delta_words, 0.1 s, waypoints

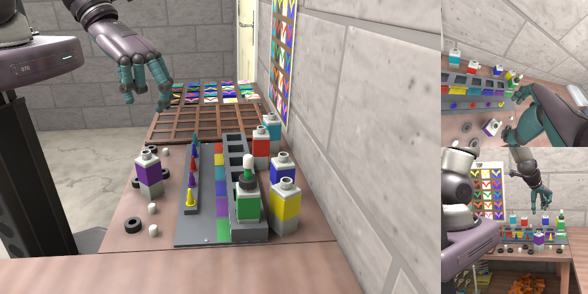R -137 171 505, 0 100 1, 86 1 -51, 62, tips 15 7 124, 24 84 126, 6 84 125, -10 41 66, -21 39 59. Base. Camera 370, -2 47 88, 100 4 0

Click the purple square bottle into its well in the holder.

R left 8 down 24 near 1 tipnear 1 cw 5 close 3t500502500i500499500m500500500r500500500l500500500 B500500500
